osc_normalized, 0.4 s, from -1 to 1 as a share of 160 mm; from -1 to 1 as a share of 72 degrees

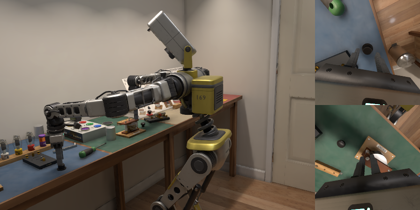R 367 0 91, 0 0 -100, -64 76 0, 17. L 378 555 44, 0 -1 -100, -71 71 -1, 46. Base. Camera -539 1303 501, 49 -84 -21, -87 -50 -4

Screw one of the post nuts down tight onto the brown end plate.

[0.000, 0.000, 0.000, 0.000, 0.000, -0.005, 1.00, 0.000, 0.000, 0.000, 0.000, 0.000, 0.000, 0.17, 0.000, 0.000, 0.000]
